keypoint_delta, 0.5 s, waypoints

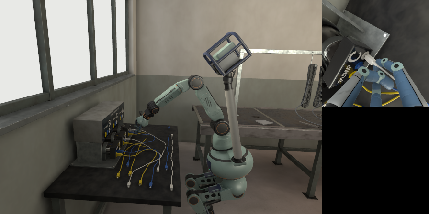R -182 551 1449, -55 81 22, 83 55 3, 12, tips 0 29 102, 5 5 145, -2 5 143. Base. Camera 599, 1 24 97, 100 -3 0

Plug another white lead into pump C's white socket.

R481498500510508501500500501i496493497m496486502 B500500500
